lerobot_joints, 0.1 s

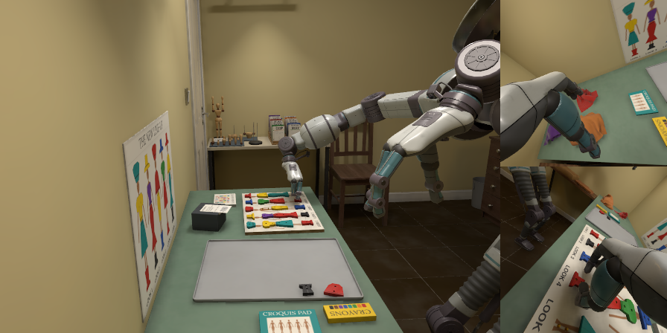R joints 88 77 -88 75 131 -73 -109, 563 -603 32, 0 3 -100, -3 100 3, 13, tips 25 35 133, 26 82 134, 9 54 90. L joints 105 94 -59 141 71 -86 66, 498 416 403, 2 1 -100, -94 -35 -3, 119, tips 22 14 152, 30 -130 154, 6 -130 154. Torso joints 460. Base. Camera 783 1053 645, -1 -96 -26, -100 1 -2
{"right_j1.pos": 87.5, "right_j2.pos": 77.4, "right_j3.pos": -87.6, "right_j4.pos": 75.0, "right_j5.pos": 131.4, "right_j6.pos": -73.1, "right_j7.pos": -109.5, "right_grip.pos": 11, "right_thumb_x.pos": 24.6, "right_thumb_y.pos": 34.9, "right_thumb_z.pos": 132.6, "right_index_x.pos": 26.0, "right_index_y.pos": 81.7, "right_index_z.pos": 134.1, "right_middle_x.pos": 8.8, "right_middle_y.pos": 54.1, "right_middle_z.pos": 89.8, "left_j1.pos": 104.5, "left_j2.pos": 94.3, "left_j3.pos": -59.5, "left_j4.pos": 140.6, "left_j5.pos": 70.6, "left_j6.pos": -86.5, "left_j7.pos": 65.9, "left_grip.pos": 100, "left_thumb_x.pos": 21.6, "left_thumb_y.pos": 13.6, "left_thumb_z.pos": 151.9, "left_index_x.pos": 29.9, "left_index_y.pos": -129.7, "left_index_z.pos": 153.6, "left_middle_x.pos": 5.8, "left_middle_y.pos": -130.2, "left_middle_z.pos": 154.5, "t1.pos": 459.7, "forward.pos": 0.0, "left.pos": 0.0, "turn_left.pos": 0.0}

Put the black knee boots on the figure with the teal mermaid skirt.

{"right_j1.pos": 88.7, "right_j2.pos": 76.8, "right_j3.pos": -86.4, "right_j4.pos": 79.7, "right_j5.pos": 128.6, "right_j6.pos": -74.7, "right_j7.pos": -107.2, "right_grip.pos": 14, "right_thumb_x.pos": 24.1, "right_thumb_y.pos": 31.3, "right_thumb_z.pos": 133.0, "right_index_x.pos": 25.7, "right_index_y.pos": 84.0, "right_index_z.pos": 134.7, "right_middle_x.pos": 8.8, "right_middle_y.pos": 54.1, "right_middle_z.pos": 93.0, "left_j1.pos": 104.5, "left_j2.pos": 94.2, "left_j3.pos": -59.6, "left_j4.pos": 140.5, "left_j5.pos": 70.5, "left_j6.pos": -86.5, "left_j7.pos": 65.8, "left_grip.pos": 100, "left_thumb_x.pos": 21.6, "left_thumb_y.pos": 13.6, "left_thumb_z.pos": 151.9, "left_index_x.pos": 29.9, "left_index_y.pos": -129.7, "left_index_z.pos": 153.6, "left_middle_x.pos": 5.8, "left_middle_y.pos": -130.2, "left_middle_z.pos": 154.5, "t1.pos": 459.8, "forward.pos": -0.1, "left.pos": 0.1, "turn_left.pos": 0.0}
